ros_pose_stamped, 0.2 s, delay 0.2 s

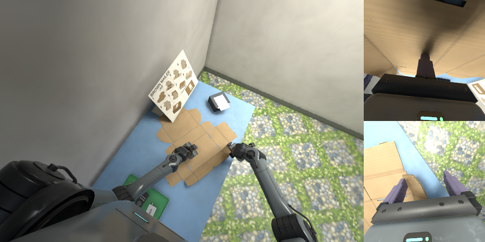R 503 -202 851, 22 -11 -97, -45 -89 0, 94. L 406 32 820, 50 -23 -83, 43 90 0, 0. Base. Camera 209 28 1773, 32 18 -93, 49 -87 0
right_pose: {position: {x: 0.5029, y: -0.2017, z: 0.8513}, orientation: {x: 0.966, y: -0.228, z: 0.123, w: 0.027}}
right_gripper: {position: 0.0937}
left_pose: {position: {x: 0.4057, y: 0.0322, z: 0.8203}, orientation: {x: 0.212, y: 0.934, z: -0.062, w: 0.282}}
left_gripper: {position: 0.0000}
base: {forward: 0.0000, left: 0.0000, turn_left: 0.000}

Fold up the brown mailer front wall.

right_pose: {position: {x: 0.4664, y: -0.1651, z: 0.8499}, orientation: {x: 0.941, y: -0.338, z: 0.001, w: 0.000}}
right_gripper: {position: 0.0897}
left_pose: {position: {x: 0.3980, y: 0.0345, z: 0.8044}, orientation: {x: 0.212, y: 0.938, z: -0.060, w: 0.269}}
left_gripper: {position: 0.0002}
